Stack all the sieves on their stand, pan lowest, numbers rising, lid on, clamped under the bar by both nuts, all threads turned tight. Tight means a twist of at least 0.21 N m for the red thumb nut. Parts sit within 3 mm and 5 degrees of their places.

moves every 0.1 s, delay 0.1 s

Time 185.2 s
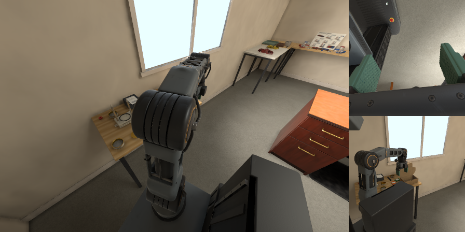C543 R524589369500600500548499587094e496536289 E439544

hold
R500498500
R500492500e500492500
R500484500e500483500
R500477500e500478500
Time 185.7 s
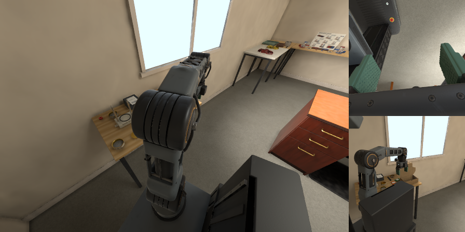C543 R524589369500600500548499587094e496536289 E439544

R500473500e500478500
R500474500e500479500
R500479500e500480500
R500482500e500480500
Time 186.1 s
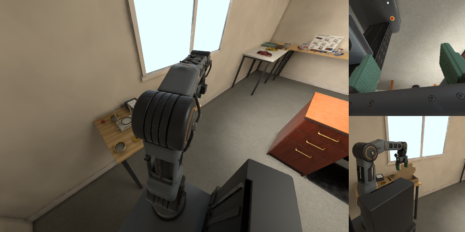C543 R524587369500600500548499587094e496536289 E439544

R500481500e500480500
R500480500e500480500
R500481500e500480500
R500486500e500480500
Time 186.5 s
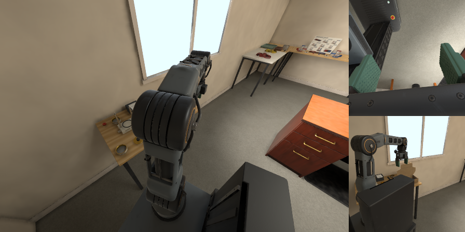C543 R524587369500600500548499587094e496536289 E439544

R500493500e500486500
hold
hold
hold
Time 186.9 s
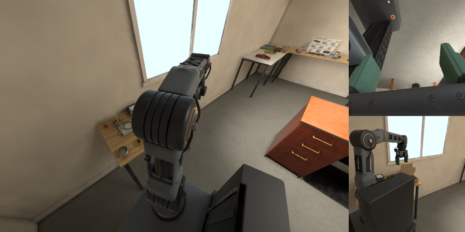C543 R524590369500600500548500587094e496536289 E439544

hold
hold
B500500497
B500500491
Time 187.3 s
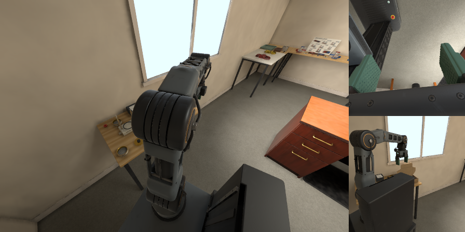C543 R524589369500600500548499587094e496536289 E439544

B500500482
B500500473
B500500465
B500500459
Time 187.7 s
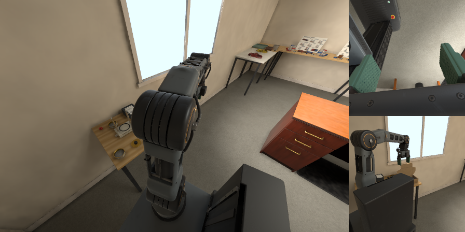C543 R524589369500600500548499587094e496536289 E439544

B500500453
R501500500 B500500446
B500500440
B500500435
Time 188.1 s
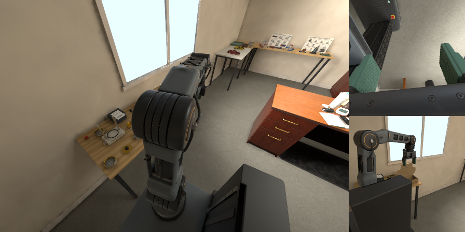C543 R524589369500600500548499587094e496536289 E439544

B500500431
B500500426
B500500422
B500500420
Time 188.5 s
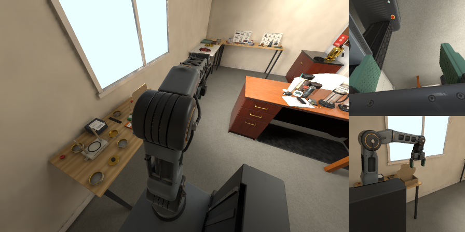C543 R524589369500600500548500587094e496536289 E439544

B500500418
B500500417
B500500416
B500500417
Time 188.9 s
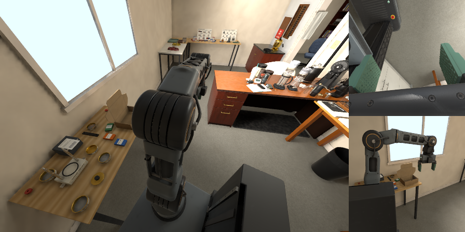C543 R524589369500600500548500587094e496536289 E439544

B500500418
B500500420
B500500423
B500500427
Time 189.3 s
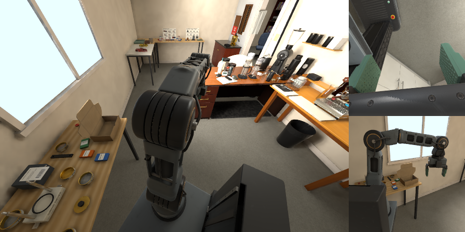C543 R524589369500600500548500587094e496536289 E439544

B500500431
B500500436
B500500442
B500500448
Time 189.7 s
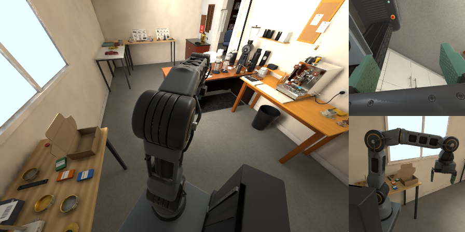C543 R524589369500600500548500587094e496536289 E439544

B500500454
B500500461
B500500469
R499500500 B500500477
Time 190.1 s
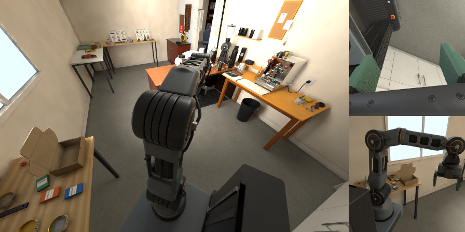C543 R524589369500600500548500587094e496536289 E439544

B500500484
B500500492
B503500498
B511500501
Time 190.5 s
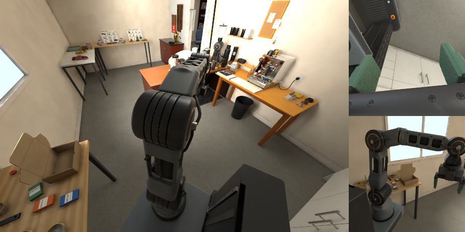C543 R524589369500600500548499587094e495536289 E439544

B521500501
B531500500
B541500500
B549500500
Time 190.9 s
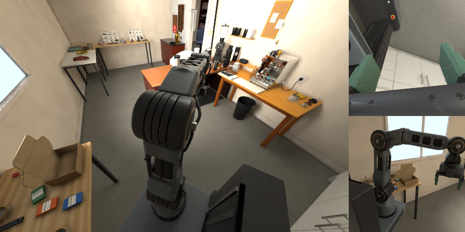C543 R524589369500600501548499587094e498536288 E439544

R498500501 B556500500
B561500499
B565500499
B567500499
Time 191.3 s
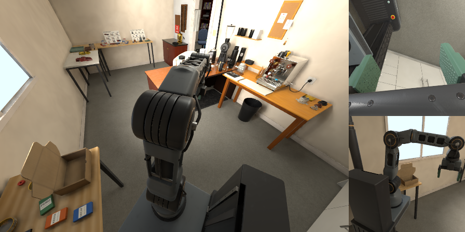C543 R524589369500600500548499587094e496536289 E439544

B567500499
B565500499
B562500499
B557500499
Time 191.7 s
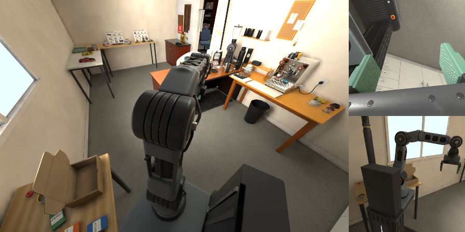C543 R524589369500600500548499587094e496536289 E439544

B550500500
B542500500
B533500500
B524500500
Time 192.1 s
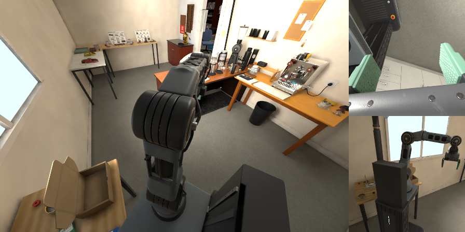C543 R524589369501600500548499587094e496536289 E439544

B513500500
B505500502
B502500509
B504500521
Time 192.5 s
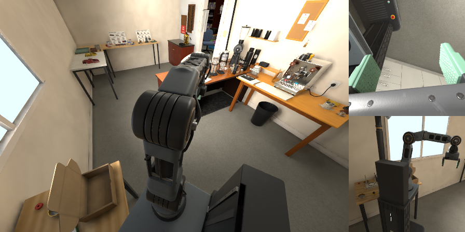C543 R524589369500600500548499587094e495536289 E439544

R498500501 B506500534
B509500545
B511501554
B513501562
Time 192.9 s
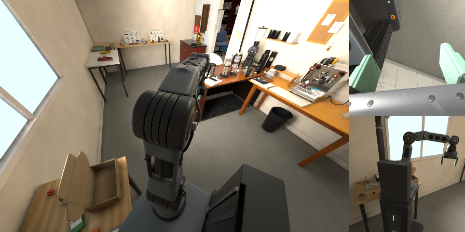C543 R524589369500600500548500587094e496536289 E439544

R499500500 B514501568
B515501573
B516501577
B516501578
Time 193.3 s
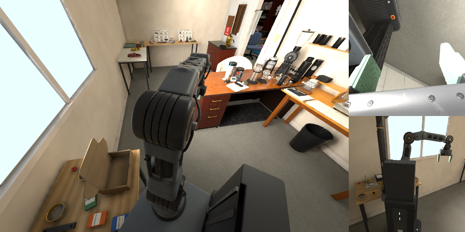C543 R524589369500600500548500587094e496536289 E439544

B516501577
B516501575
B515501572
B514501566
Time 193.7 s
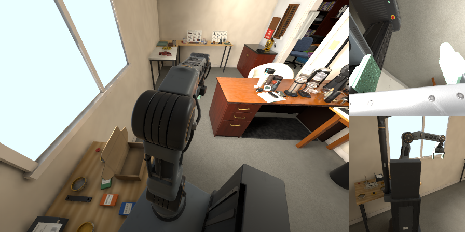C543 R524589369500600500548500587094e496536289 E439544

B512501559
B510501549
B508501539
B506501528
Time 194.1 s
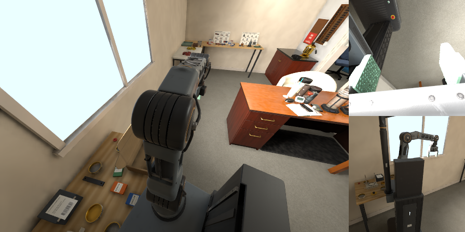C543 R524589369500600500548499587094e496536289 E439544

B504500518
R501500500
hold
hold
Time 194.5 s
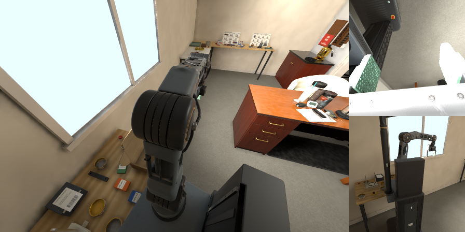C543 R524589369500600500548499587094e496536289 E439544

hold
hold
E502500
E517503
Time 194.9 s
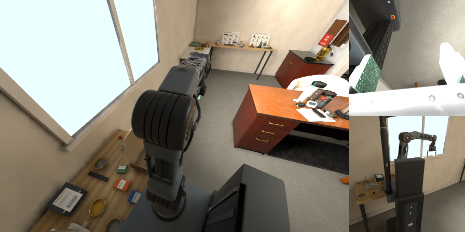C543 R525589369500600500549499587094e496536289 E439544

E543508
E576514
E606520
E631525
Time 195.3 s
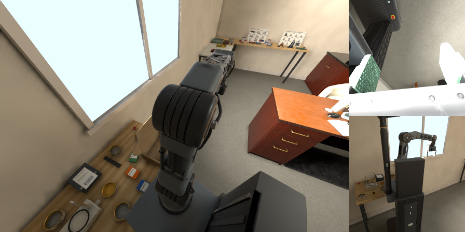C546 R560588358500600500570499571094e511535288 E454547

E646528
E651529
E646527
E630524
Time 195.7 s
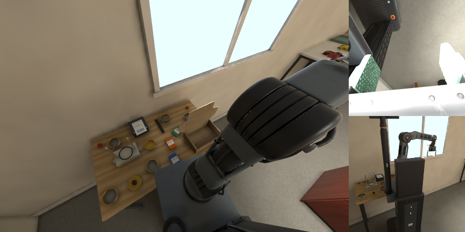C553 R624586299501600500599499516094e543533272 E491554

E604519
E571513
hold
hold
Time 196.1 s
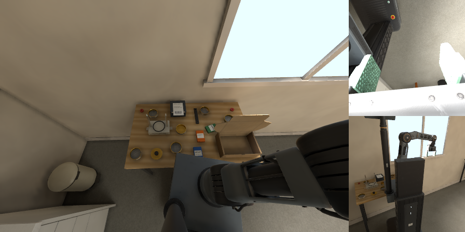C557 R640585250500600500598499479094e555532254 E512558

hold
hold
hold
hold
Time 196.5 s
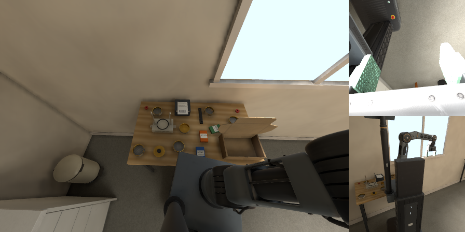C557 R640585248500600500597499477094e555532253 E513558

hold
R494501510
R487502521
R480504532500498501500
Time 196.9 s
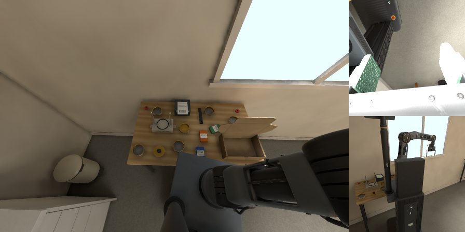C557 R637585252500600500597499477094e552532254 E513558

R475506539500496501500
R471507543500496500500
R469508544501496500500
R467509544501495500500
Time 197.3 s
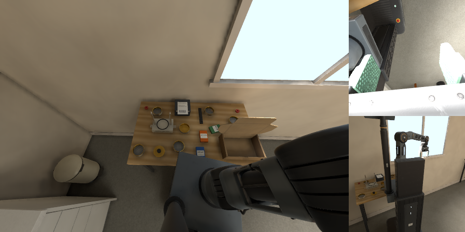C557 R626588270500600500598500483094e543532253 E513558

R467510543500494500500
R465511541500494501500
R464511540501494501500
R464513539501493500500
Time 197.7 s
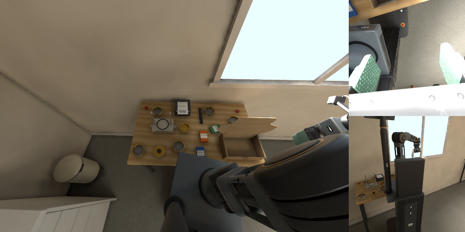C557 R608594290500600500600500493094e536533248 E513558

R463514538500493500500
R462515537500493501500
R461516536501492501500
R460517534501492500500
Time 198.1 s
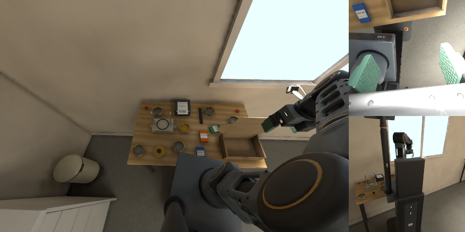C557 R594600304500600499600500503094e537533243 E513558

R460518532501492500500
R460520531500492501500
R459521530500493501500
R458523529501493501500
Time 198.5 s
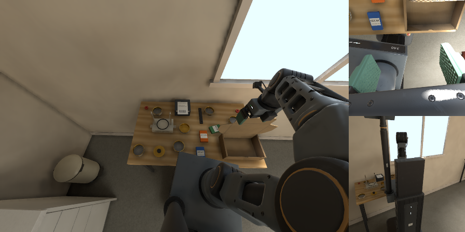C557 R576608318501600499599500514094e543532245 E513558

R458524527501492501500
R459526525500492500500
R459528524500492500500
R459530523501492501500
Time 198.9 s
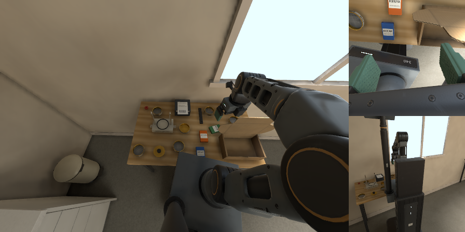C557 R558619329501600499597499525094e547532254 E513558

R460531522501493501500
R461534520500493501500
R462536518500493501500
R464539516501493500500
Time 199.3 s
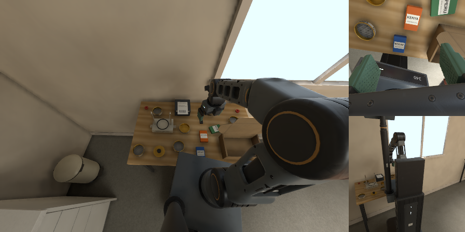C557 R541634337500600499593500536094e546533270 E513558

R466541514501493500500
R469544513500494501500
R472546511500495501500
R477549509501495501500
